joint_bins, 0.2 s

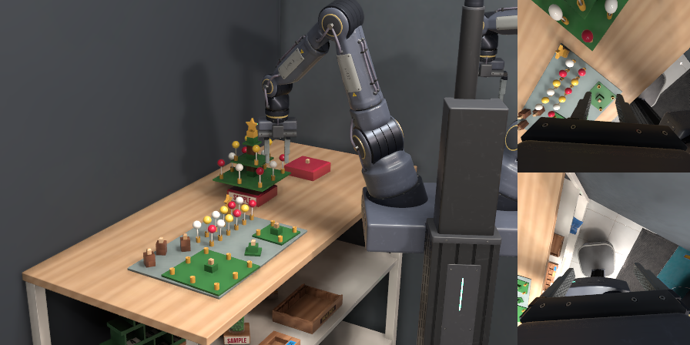R joints -24 9 5 103 -18 79 35, 358 -119 360, 0 0 -100, 0 -100 0, 110. L joints 22 -3 -35 119 -16 48 -40, 203 480 208, 0 -1 -100, 13 -99 1, 45. Torso joints 573. Base. Camera -1916 367 962, 93 7 -35, 8 -100 0

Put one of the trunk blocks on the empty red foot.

128 128 128 128 128 128 128 255 147 145 108 117 157 118 78 103 128 128 128 128
